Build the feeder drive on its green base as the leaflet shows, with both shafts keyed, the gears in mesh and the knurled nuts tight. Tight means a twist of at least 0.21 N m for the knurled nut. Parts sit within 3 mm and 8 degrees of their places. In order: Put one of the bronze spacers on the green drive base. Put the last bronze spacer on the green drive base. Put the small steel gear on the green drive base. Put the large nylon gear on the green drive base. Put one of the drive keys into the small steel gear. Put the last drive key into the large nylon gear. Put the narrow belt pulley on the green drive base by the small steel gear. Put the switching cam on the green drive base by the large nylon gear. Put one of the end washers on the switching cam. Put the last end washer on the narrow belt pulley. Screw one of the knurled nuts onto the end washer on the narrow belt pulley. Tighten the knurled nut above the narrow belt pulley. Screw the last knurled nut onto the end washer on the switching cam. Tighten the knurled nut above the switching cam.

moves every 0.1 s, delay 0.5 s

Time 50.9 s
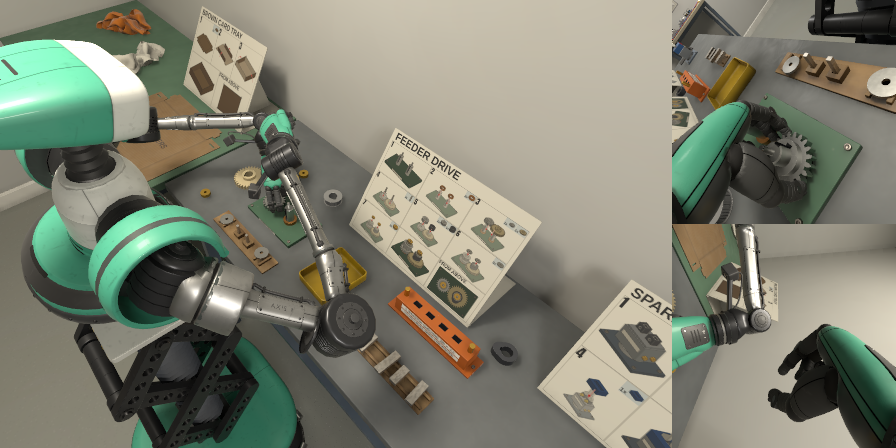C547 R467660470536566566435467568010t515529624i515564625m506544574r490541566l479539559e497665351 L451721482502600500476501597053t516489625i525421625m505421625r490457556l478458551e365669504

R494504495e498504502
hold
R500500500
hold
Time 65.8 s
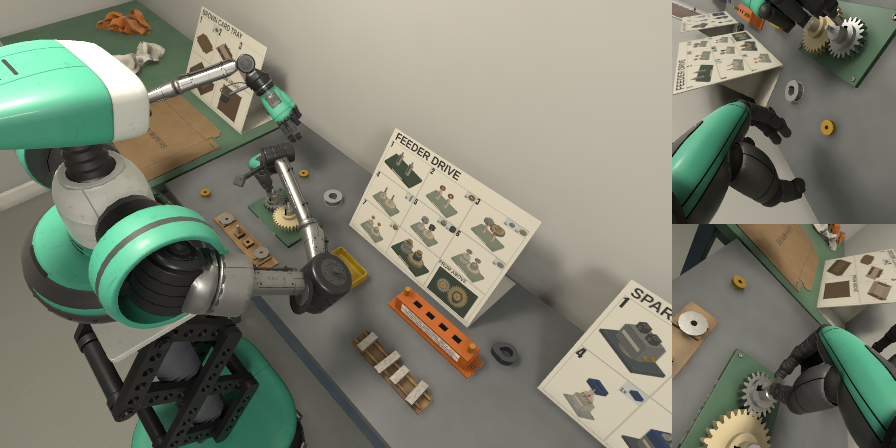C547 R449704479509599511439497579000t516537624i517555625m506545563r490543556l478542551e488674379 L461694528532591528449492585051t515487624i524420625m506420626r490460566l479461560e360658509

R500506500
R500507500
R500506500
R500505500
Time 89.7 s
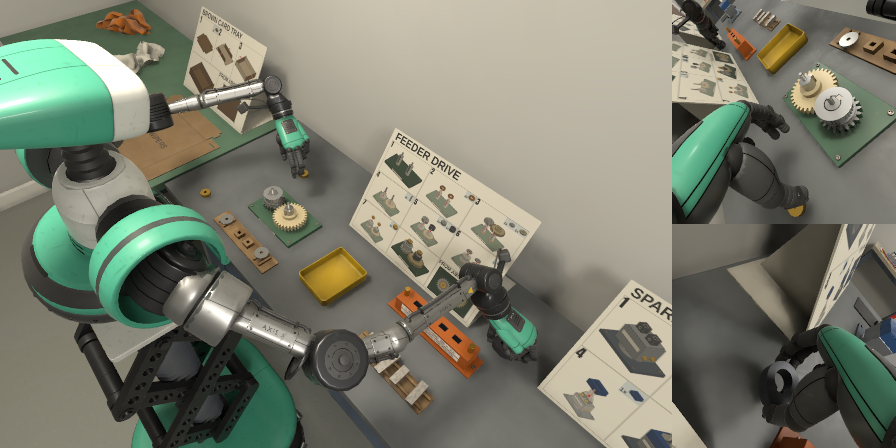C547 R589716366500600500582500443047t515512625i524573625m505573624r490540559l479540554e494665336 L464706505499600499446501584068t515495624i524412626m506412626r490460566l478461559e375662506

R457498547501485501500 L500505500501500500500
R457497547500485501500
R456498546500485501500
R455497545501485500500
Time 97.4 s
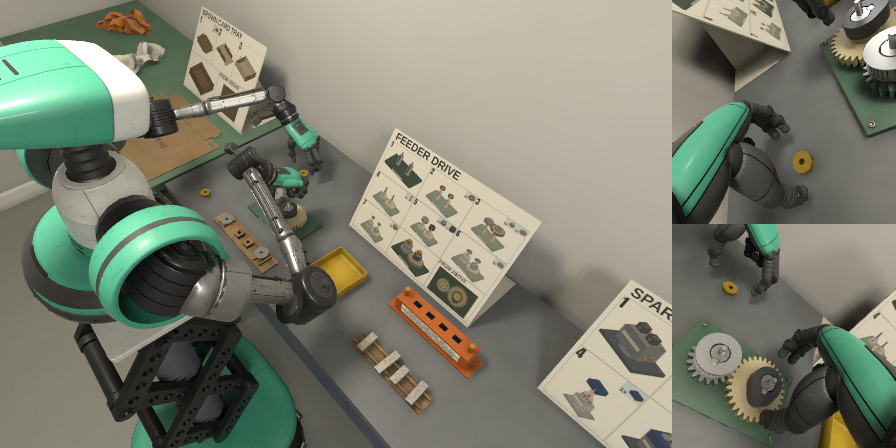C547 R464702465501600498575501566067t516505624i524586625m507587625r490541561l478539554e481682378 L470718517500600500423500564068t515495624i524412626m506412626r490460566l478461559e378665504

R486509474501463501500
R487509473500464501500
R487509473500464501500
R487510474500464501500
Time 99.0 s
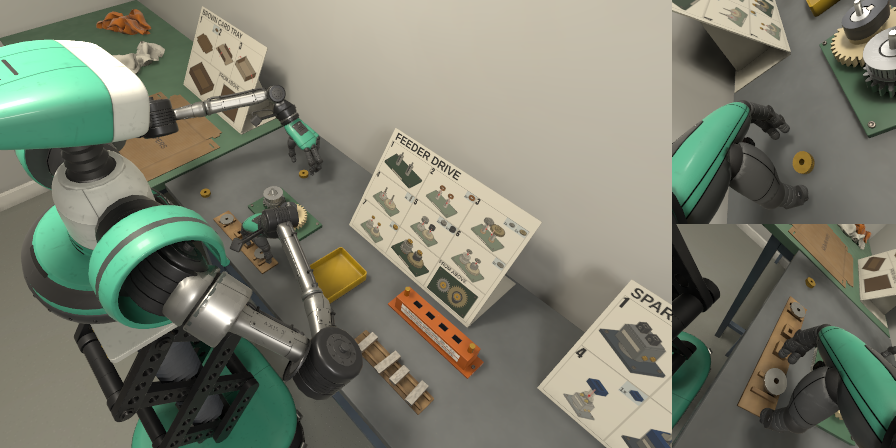C547 R448716433500600500437500577066t515506624i523587625m507587625r490540566l478539559e491672337 L470718517500600500423500564068t515495624i524412626m506412626r490460566l478461559e378665504

R500515501t500505500i500498500
R499512500t500514499i500494500m500493499r500500498l501500498
R500507500500500500500t500502500i500498500m500498500r500499500l501500500
R500502500t500496500i501500500m500501500r500500501
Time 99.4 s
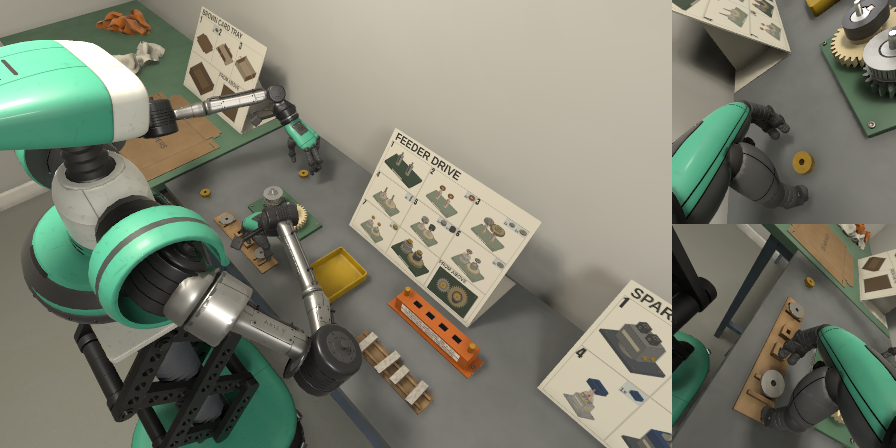C547 R447717436500600500437500577060t516510624i523585625m506584625r490540566l478539559e491673340 L470718517500600500423500564068t515495624i524412626m506412626r490460566l478461559e378665504

Rt500493500i500502500l500500501
Rt500494500
Rt500502500i500497500m500497500
R502500498t500505500i500495500m500495500
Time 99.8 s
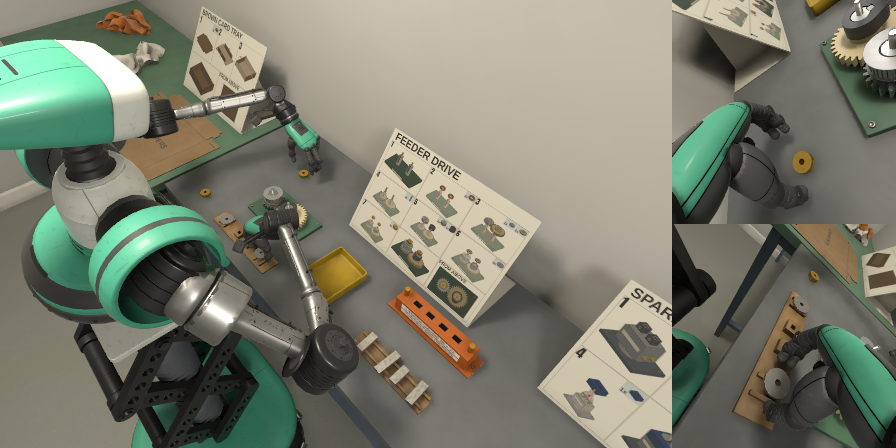C547 R447722437500600500437500577047t515518624i523579626m506579625r490540565l479539559e490675341 L470718517500600500423500564068t515495624i524412626m506412626r490460566l478461559e378665504

R503501496t500506500i500495500
R504501495t500505500i500495500m500495500
R504500496t500504500i500495500m500495500
R503500497t500503500i500495500m500495500
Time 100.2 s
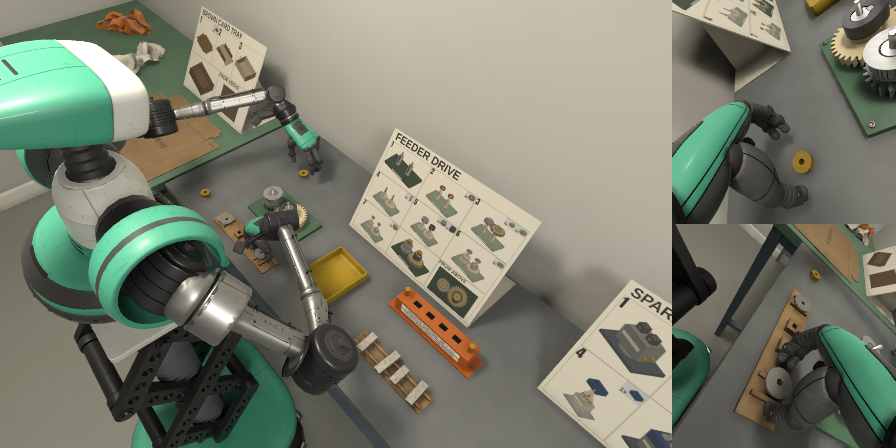C547 R447723437500600500437500577051t515513624i524579625m506579625r490540566l479539559e489675341 L470718517500600500423500564068t515495624i524412626m506412626r490460566l478461559e378665504

R501500499t500503500i500494500m500495500
Rt499500500i500494500m500495500
Rt500503499i500498499m500499499r500500499
Rt501510499i499497499m500498499r500500497l500500498
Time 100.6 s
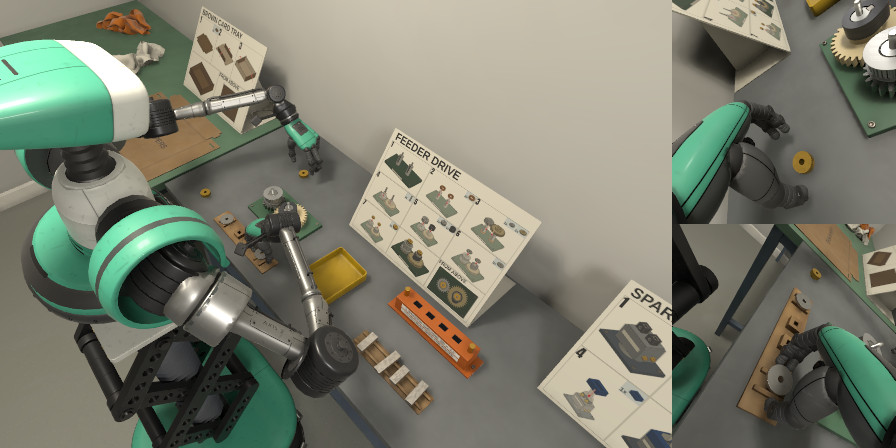C547 R448723436500600500437500578040t515519624i524574626m506574625r490540566l479539560e490674339 L470718517500600500423500564068t515495624i524412626m506412626r490460566l478461559e378665504

Rt502516497i499496498m500496498l501500497
Rt501515497i499494498r500500497
Rt501515497i499492498m499493498r500500497l501501497
R500499500t501512498m499494499r500500497
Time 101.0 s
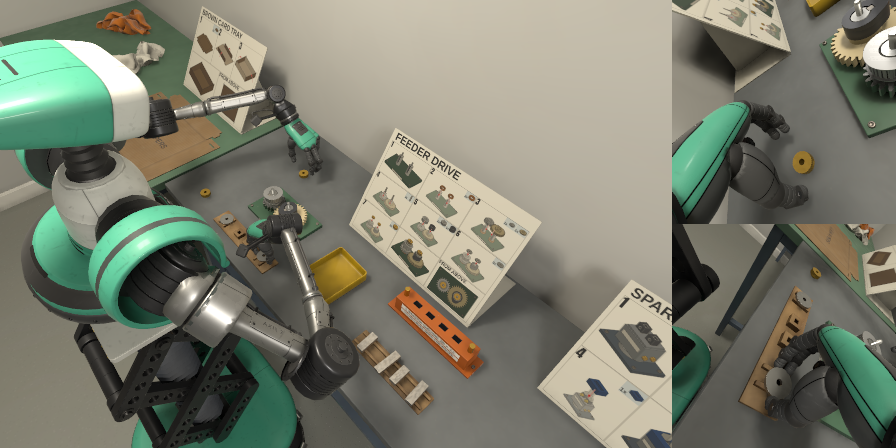C547 R449723435500600500437500577033t515520624i524568626m506568626r490540566l479539560e490674338 L470718517500600500423500564068t515495624i524412626m506412626r490460566l478461559e378665504

R500496500t500509499i499493499m500495499r500500497l500500498
R500489500r500501497l500500498
R501481501t501511498i500494499l500500498
R505473510i500495499r500501497l500501498
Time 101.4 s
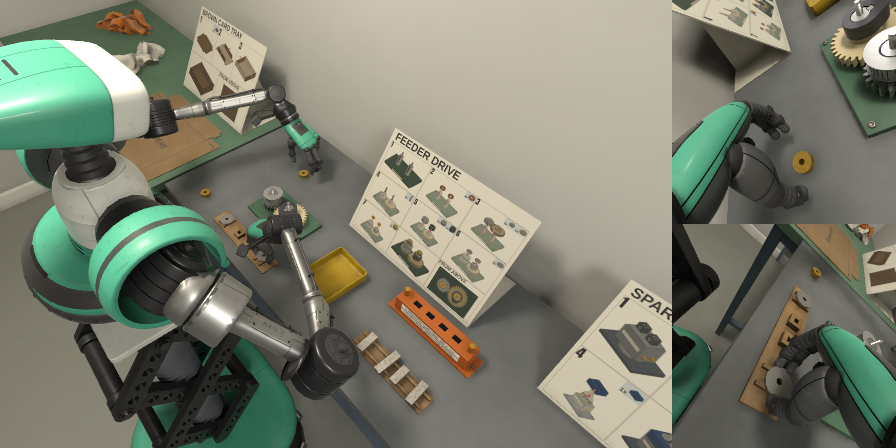C547 R449723435500600500437500577031t515523624i524569625m507569625r490540563l479539557e490674338 L470718517500600500423500564068t515495624i524412626m506412626r490460566l478461559e378665504

R511468523
R518473538e509495538
R523481548r500501499l500501499
R524485550
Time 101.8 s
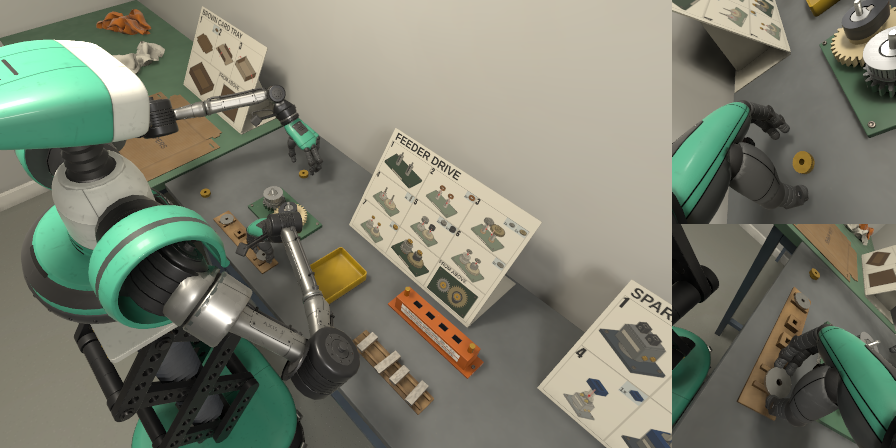C547 R449721435500600500437500578032t515521625i523568625m506568625r490540559l479540554e490673338 L470718517500600500423500564068t515495624i524412626m506412626r490460566l478461559e378665504

R522487546t501513497i499493498m500495498r500501499
R517490535t501515497m500494498
R511493522500500499500i499492498
R505496510r499501500
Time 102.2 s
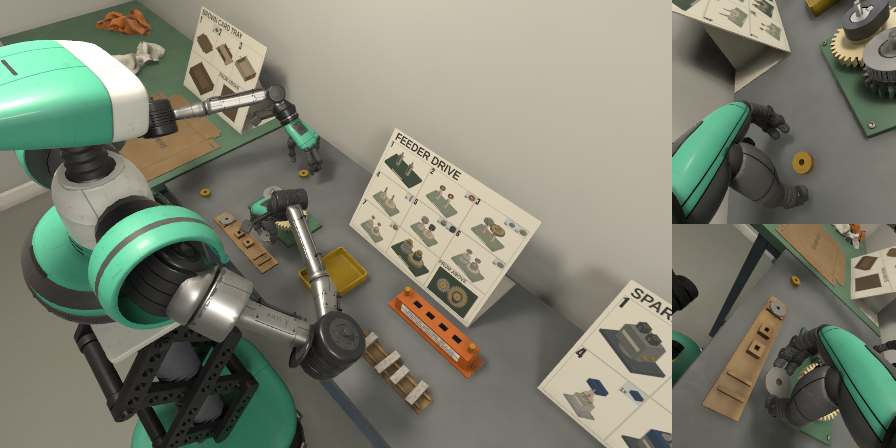C547 R454710444500600500437500577031t515522625i524568626m506568625r490541557l478541552e493671348 L470718517500600500423500564068t515495624i524412626m506412626r490460566l478461559e378665504

Rt501513497i499493498m499495498
R500500500t501510498i499495499m500496499
hold
hold
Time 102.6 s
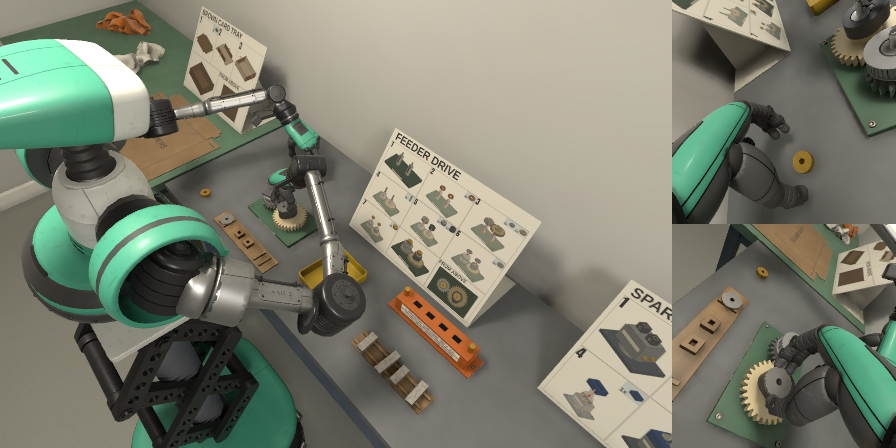C547 R463704463499600500437500577031t515522624i524568625m507568625r490542556l478541551e494670366 L470718517500600500423500564068t515495624i524412626m506412626r490460566l478461559e378665504

Ri499494499
R500501501501500500500
R501503502
R501504502501500499500
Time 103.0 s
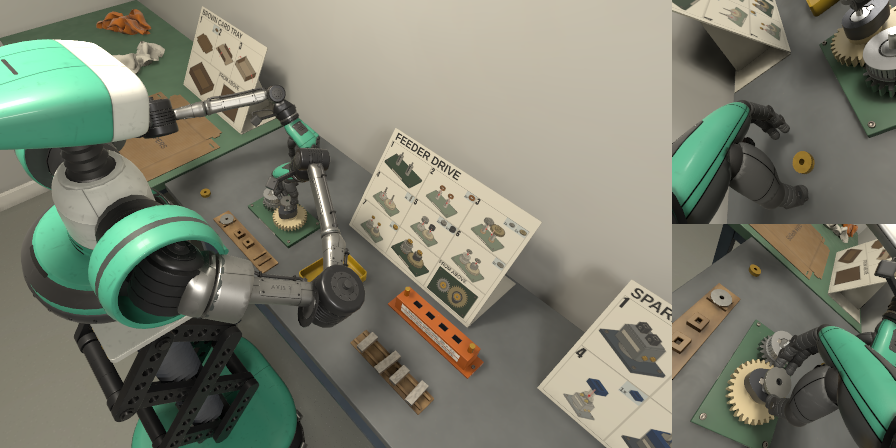C547 R464703466500600500437500577031t515522624i524568625m506568625r490543556l478541551e494669368 L470718517500600500423500564068t515495624i524412626m506412626r490460566l478461559e378665504

R500504501
R500504500
R500505500
R500507500
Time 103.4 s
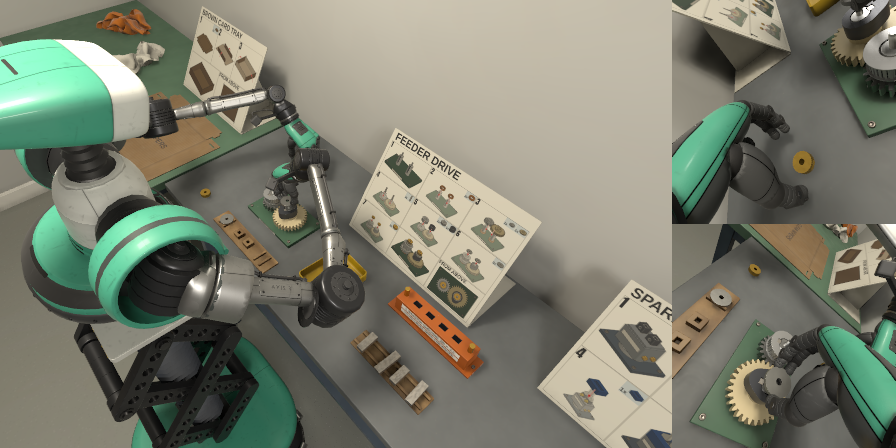C547 R464704466500600500437500577031t515522624i524569626m507568625r490543556l478541551e493670368 L470718517500600500423500564068t515495624i524412626m506412626r490460566l478461559e378665504

R499508500
R500506500
R500503500
hold
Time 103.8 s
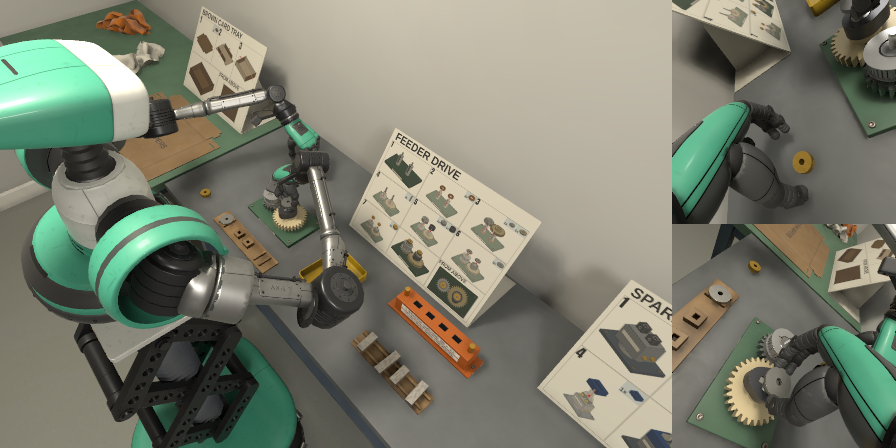C547 R465705467501600501437500577031t515522624i524569626m507568625r490543556l478541551e493670368 L470718517500600500423500564068t515495624i524412626m506412626r490460566l478461559e378665504

Rt501512497m499495498
Rt501514497i499493498
Rt501507499i500496499m500497499
R500499500t500499500i500500501m501500500
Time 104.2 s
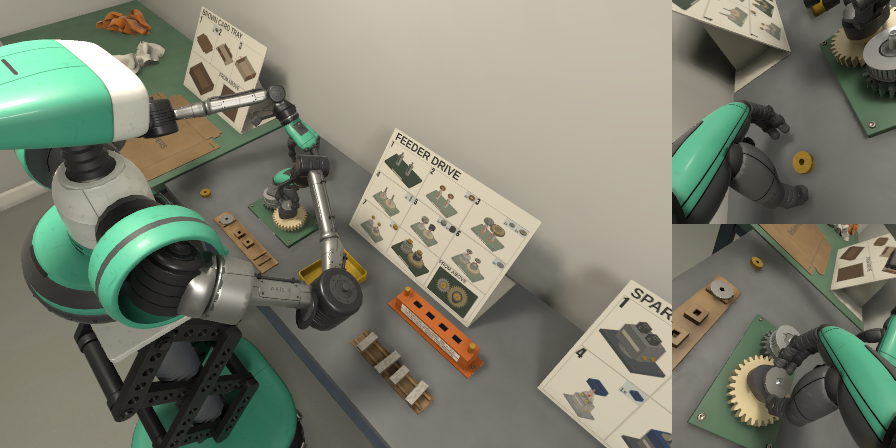C547 R465708467501600501437500577031t515522624i524568626m507568625r490543556l478541551e492671368 L470718517500600500423500564068t515495624i524412626m506412626r490460566l478461559e378665504

Rt500499500i500501500m501501500
Rt500499500i500502500m500502500
Rt500498500i500503499m500502500
Rt500497500i500503500m500503500
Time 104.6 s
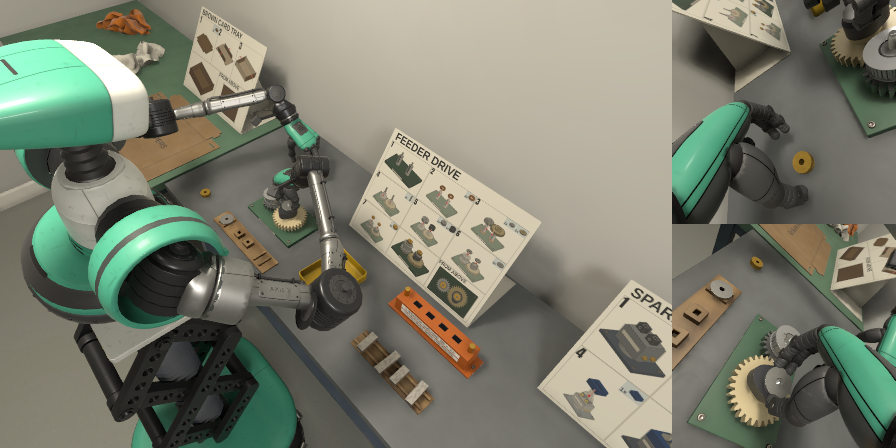C547 R464709467501600501437500577031t516522624i524568626m506568625r490543556l478541551e492671368 L470718517500600500423500564068t515495624i524412626m506412626r490460566l478461559e378665504

Rt500493500i500509500m500509500r500498503l500500502
Rt500495500m500509500r500499503l500499503
R500495500r500498506l501497504
R500486499l501498505
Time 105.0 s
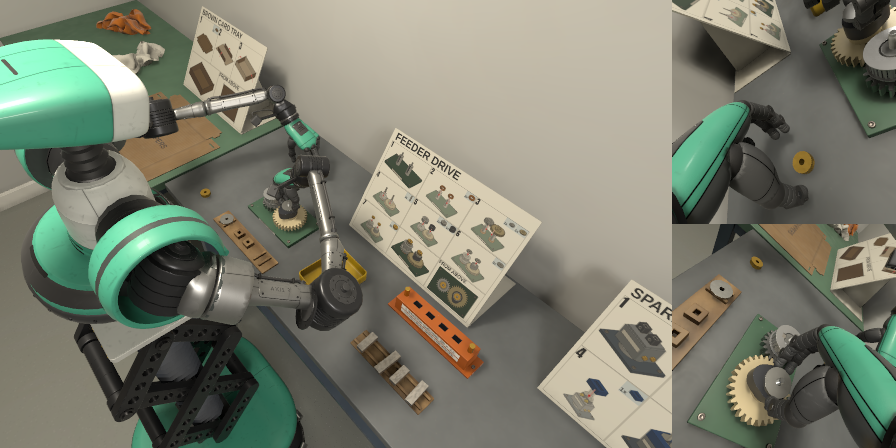C547 R465709467501600501437500577035t516520624i524570626m507569625r490543556l478541551e492671368 L470718517500600500423500564068t515495624i524412626m506412626r490460566l478461559e378665504

R491479499504499500500r500500504l500500503
R476479498510499499500m499500500r500500502l500501503
R459488497515500499500t499500500r500500502l501500502
R446501497517500499500r500500502
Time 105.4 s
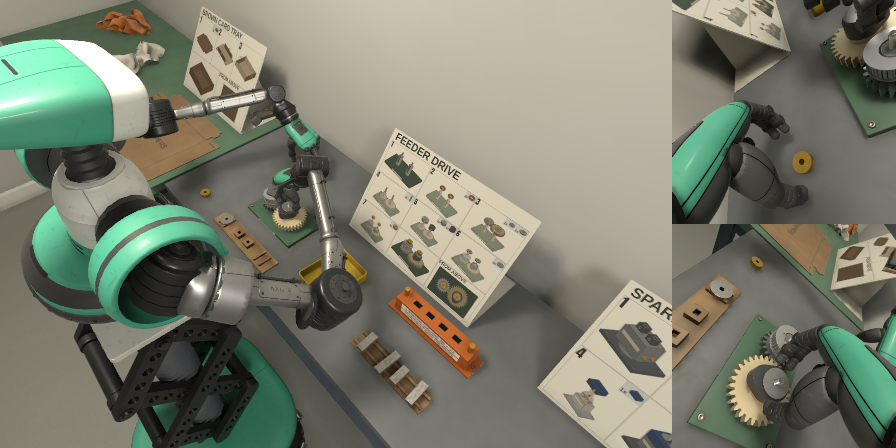C547 R465708467501600501437500577049t516514624i524578626m507578625r490542558l478541553e492671368 L470718517500600500423500564068t515495624i524412626m506412626r490460566l478461559e378665504

R439510498510500500500r500500502
R437513500498500501500
R441515503488500502500
R450519504483500502500
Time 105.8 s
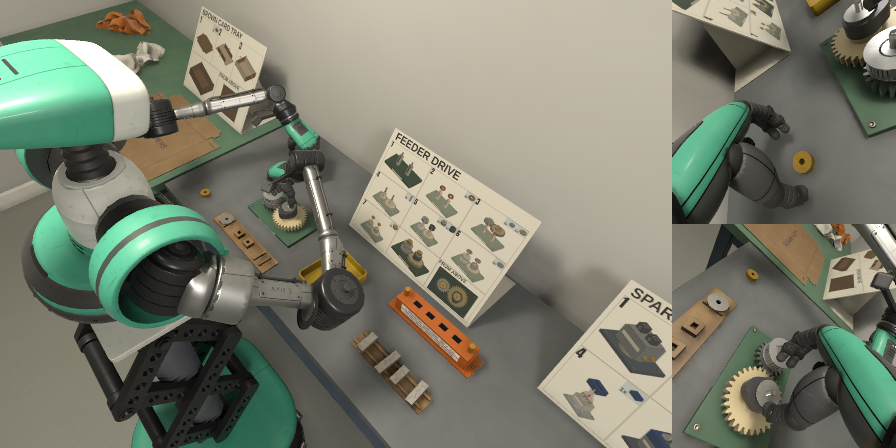C547 R460701467502600508436495577051t516513624i524580626m507580625r490541564l478540558e493671367 L470718517500600500423500564068t515495624i524412626m506412626r490460566l478461559e378665504

R465521503485500501500
R482521501492499501500
R494516499
R499508499
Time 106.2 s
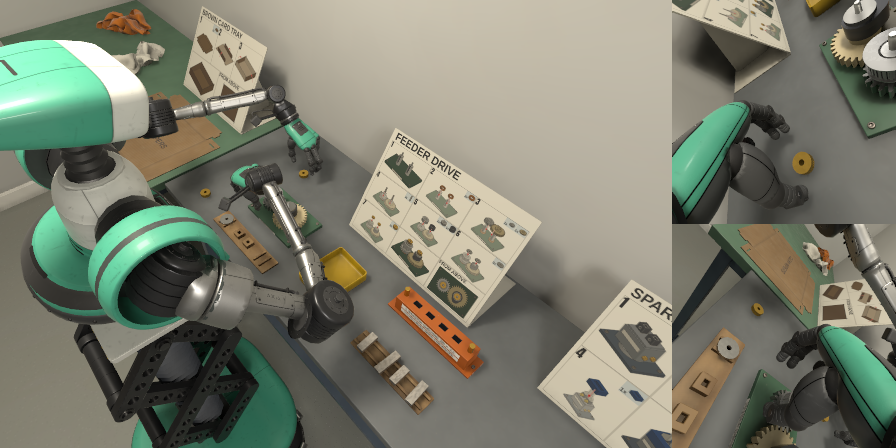C547 R436704467502598520436486576051t515513624i524580626m506580625r490541566l479539559e487679368 L470718517500600500423500564068t515495624i524412626m506412626r490460566l478461559e378665504

hold
R500500500
R500500500
hold
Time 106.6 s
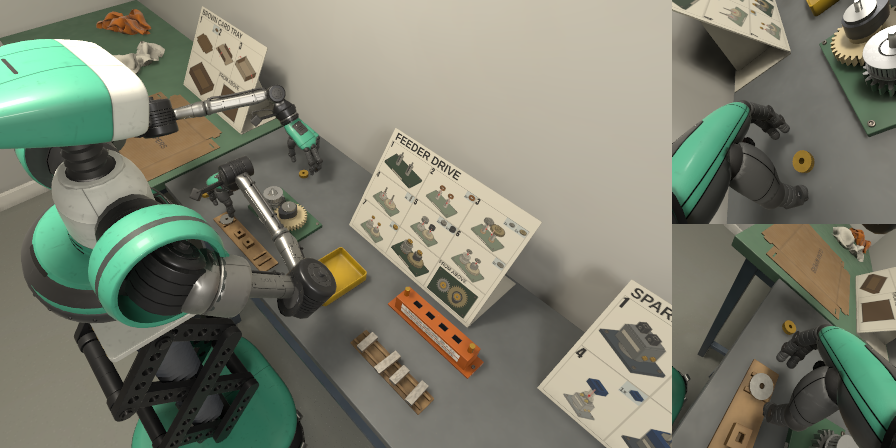C547 R420713468500600500436500577051t515513624i524580626m506580625r490541566l479539559e480682381 L470718517500600500423500564068t515495624i524412626m506412626r490460566l478461559e378665504

R501501500
R501508500
R500515501
R500518501
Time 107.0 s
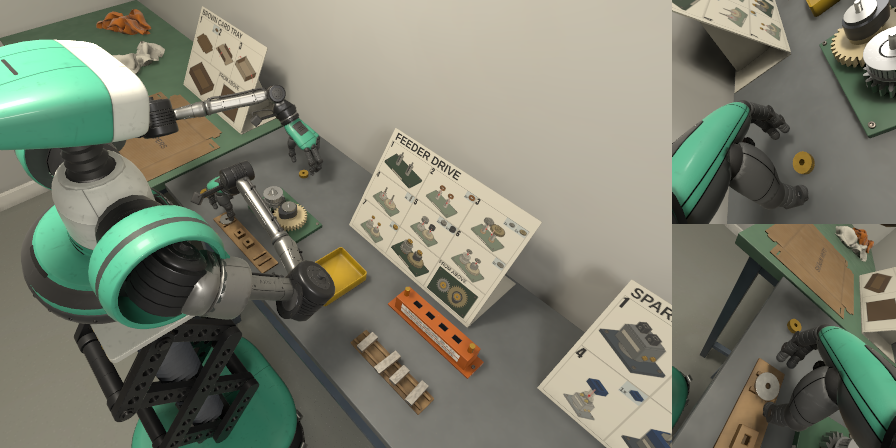C547 R420715467500600500436500577051t515513624i524580626m506580625r490541566l479539559e479682380 L470718517500600500423500564068t515495624i524412626m506412626r490460566l478461559e378665504

R500516500
R500510499
hold
hold
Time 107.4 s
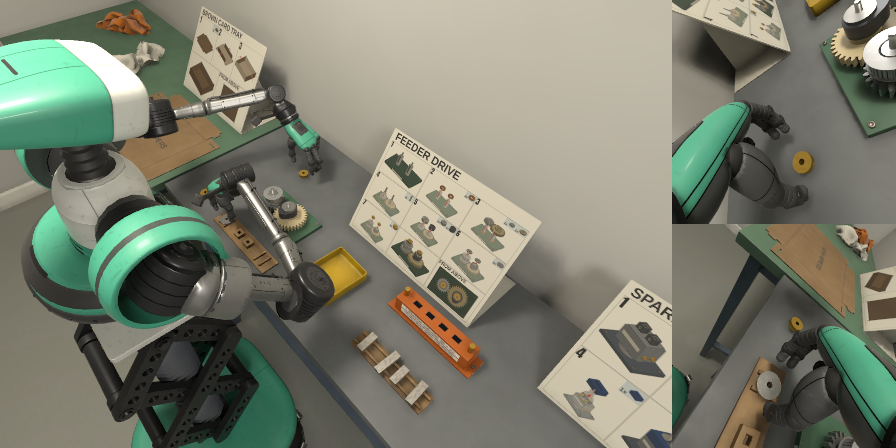C547 R420718468500600500436500577051t515513624i524580626m506580625r490541566l479539559e479683380 L470718517500600500423500564068t515495624i524412626m506412626r490460566l478461559e378665504

hold
Rt500505500i500495500m500496500
R500500501
Rt500505500i500494500m500496500
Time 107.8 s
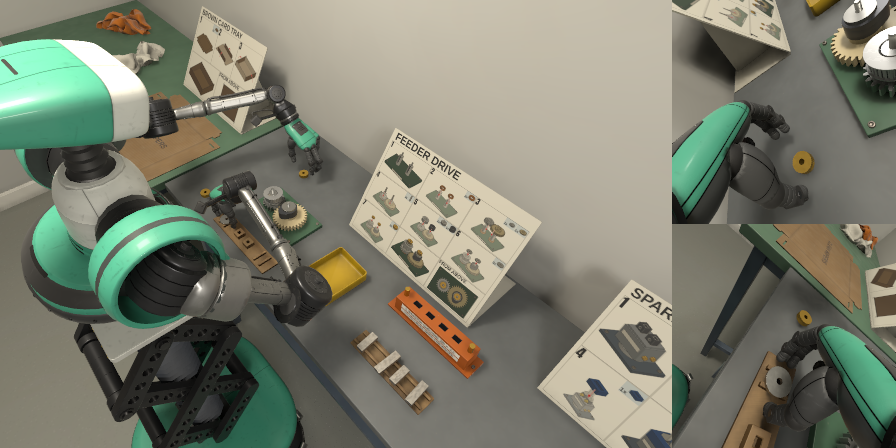C547 R420723468500600500436500577051t515513624i524580626m506580625r490541566l479539559e478685378 L470718517500600500423500564068t515495624i524412626m506412626r490460566l478461559e378665504

Rt500504500i500494500m500496500
Rt500504500i500494500m500496500
Rt500504500i500494500m500496500
Rt500504500i500494500m500496501
Rt500499500i499499500m500496501
Ri499500499m500495500
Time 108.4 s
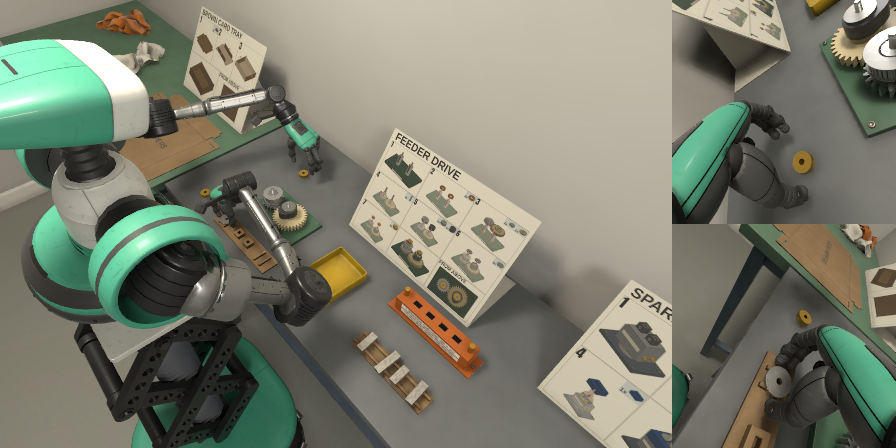C547 R420723468500600500436500577042t515518624i524574626m506576625r490541566l479539559e478685379 L470718517500600500423500564068t515495624i524412626m506412626r490460566l478461559e378665504

Rm500494499
Rt501504499i500497499m500499499
Rt501511498i500494499m500498499r500500499l500500499
R500499499t501515497i499493499m500496498r500500497l500500497
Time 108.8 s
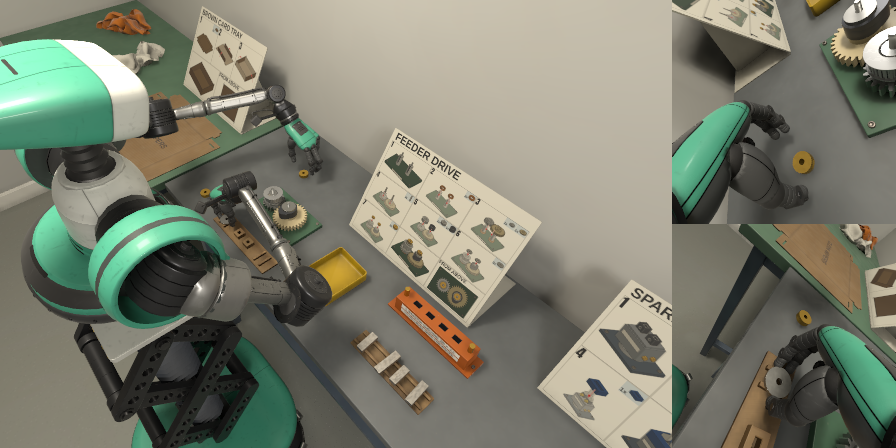C547 R420723468500600500436500577034t515521625i524569626m506571625r490541566l479539559e478685379 L470718517500600500423500564068t515495624i524412626m506412626r490460566l478461559e378665504

R500497499i499492499m500494498
R500491500i499492498r500500497l501501497
R500484501r500500497
R504475504l501501498
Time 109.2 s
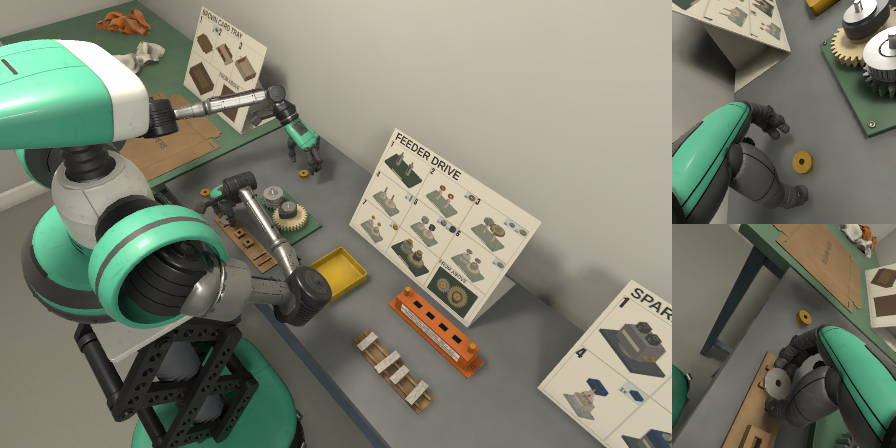C547 R420723468500600500436500577034t515519625i524568625m506567626r490541566l479539559e478685379 L470718517500600500423500564068t515495624i524412626m506412626r490460566l478461559e378665504

R510470509r500500497l500500498
R522475519499501499500
R534483528r500501497l500500498
R542487528500500500500
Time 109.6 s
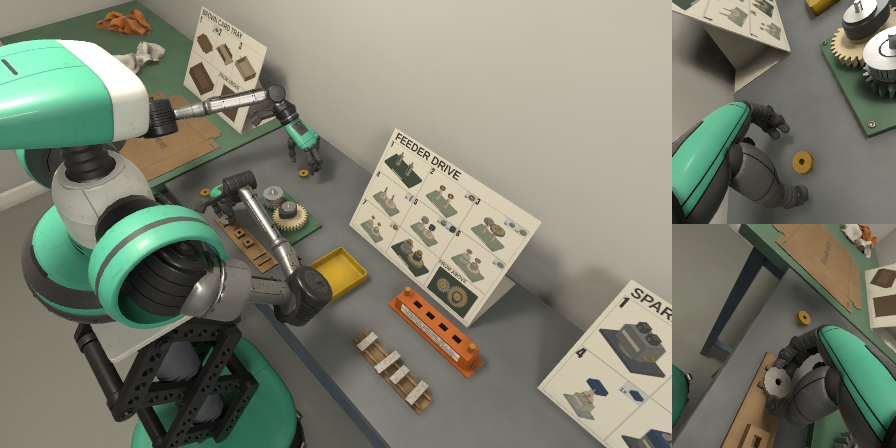C547 R420722468500600500436500577031t515522624i524568626m506567625r490541563l479539556e478684379 L470718517500600500423500564068t515495624i524412626m506412626r490460566l478461559e378665504

R546487522t501515497i499491498r500501498l500501498
R544487512m500494498r500501498
R540488503l500501499e513487496
R530491499r500501499
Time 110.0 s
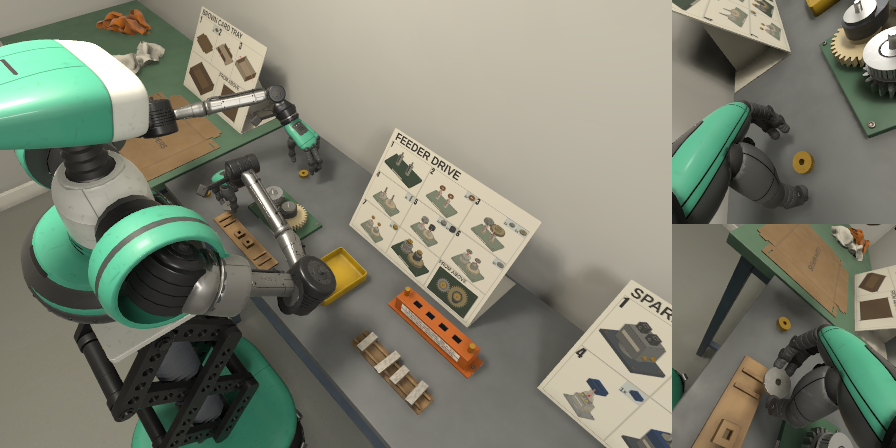C547 R425711472500600500436500577031t515521624i524567625m506567625r490540559l479540553e480680383 L470718517500600500423500564068t515495624i524412626m506412626r490460566l478461559e378665504

R520494499
R509497499
hold
R500499500
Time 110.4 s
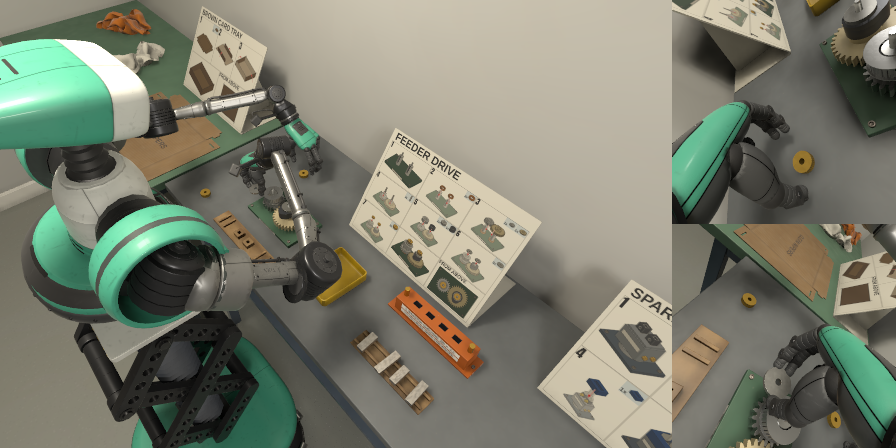C547 R443705481500600500436500577031t515522624i524567625m506567625r490542557l478541551e484674386 L470718517500600500423500564068t515495624i524412626m506412626r490460566l478461559e378665504

hold
L500500500t500497500i500502500m500503500
R499503501499500501500 L500505500t500492500i500508500m500509500
R499506503498500502500 L499510499t500488500i500511500m500512500
